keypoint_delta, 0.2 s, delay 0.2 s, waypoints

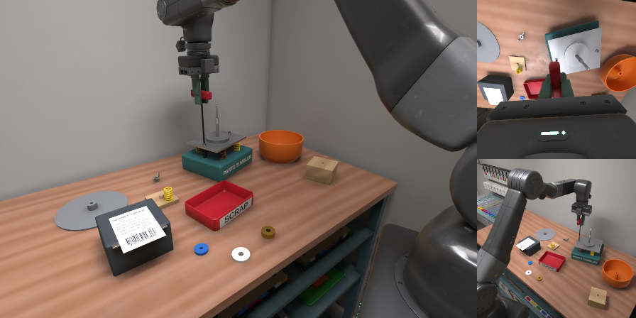R -109 155 755, 0 100 0, 67 0 75, 16. Base. Camera 402, 0 42 91, 100 0 0

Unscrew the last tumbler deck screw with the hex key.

R500501500526500507472500494 B500500500
